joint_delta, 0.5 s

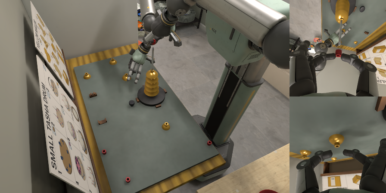R joints 101 43 -117 128 -70 -37 95, 517 -215 949, 52 -8 -85, 21 98 4, 25, tips 0 -22 129, 23 102 129, 0 20 131, -23 102 129. L joints 123 34 -91 118 -57 25 27, 449 -34 1234, 11 -52 -85, 96 27 -4, 11, tips 0 17 129, 23 -78 145, 0 -12 131, -23 -78 145. Torso joints 773. Base. Camera 731 629 1680, -23 -63 -74, -94 34 0

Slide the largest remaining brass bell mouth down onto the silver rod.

R485501498481519491475499i500500500m500500500r500499501 L489500495506504486497489t500492496i500500500m500512493r500500500 B500500500
